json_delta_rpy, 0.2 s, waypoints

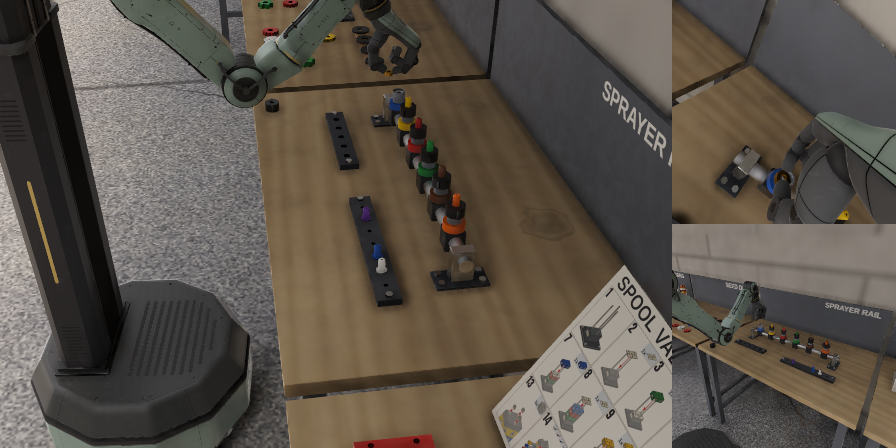R 668 135 947, -18 -3 -98, 97 16 -18, 6, tips 22 37 129, 25 71 130, 8 54 76, -13 51 67. Base. Camera 502 -1509 1685, 2 82 -58, 100 -3 -1

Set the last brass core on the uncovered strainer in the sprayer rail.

{"arm": {"position": {"x": 19.5, "y": -17.2, "z": -14.7}, "rotation": {"roll": 0.2, "pitch": -0.5, "yaw": -1.2}, "grip": 0.00, "thumb": {"thumb_x": 0.2, "thumb_y": 4.3, "thumb_z": -1.7}, "index": {"index_x": 0.6, "index_y": -4.2, "index_z": -1.9}, "middle": {"middle_x": 0.0, "middle_y": -0.8, "middle_z": 0.6}, "ring": {"ring_x": 0.0, "ring_y": -0.4, "ring_z": 0.2}}}
